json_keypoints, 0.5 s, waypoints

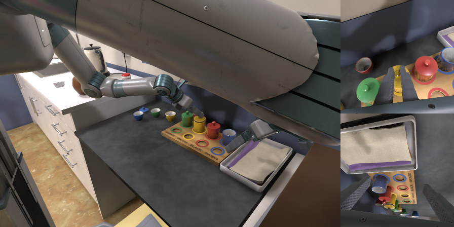R 650 -181 913, 0 60 -80, -100 0 0, 128. L 659 124 889, 70 4 -71, 6 -100 0, 15. Base. Camera 187 -599 1331, 36 82 -45, 91 -42 -4
{"right": {"points": [650.0, -252.6, 1008.7, 723.8, -180.4, 912.9, 576.3, -180.9, 912.5]}, "left": {"points": [574.6, 118.8, 974.0, 660.0, 106.5, 888.8, 658.0, 141.3, 888.9]}, "base": [0.0, 0.0, 0.000]}

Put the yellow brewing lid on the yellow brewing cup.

{"right": {"points": [650.0, -252.8, 1008.6, 723.8, -180.6, 912.9, 576.3, -181.1, 912.4]}, "left": {"points": [573.5, 118.9, 964.8, 659.1, 107.9, 879.8, 657.3, 140.0, 879.9]}, "base": [-0.1, 0.0, -0.001]}
